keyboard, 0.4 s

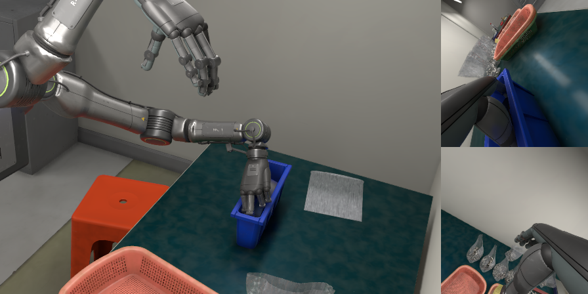R -40 434 977, 0 100 0, 87 0 -49, 114, tips 18 -13 147, 25 124 148, 5 125 149, -15 125 145, -33 123 122. L 198 1089 1453, 29 95 -9, 28 0 96, 114, tips 17 13 147, 28 -122 149, 8 -124 149, -12 -51 70, -26 -48 64. Camera 1170, 4 51 86, 100 -8 0

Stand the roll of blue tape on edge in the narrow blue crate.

L> r7 s1 index 0 -1 -1 ring 0 2 8 little 1 1 5
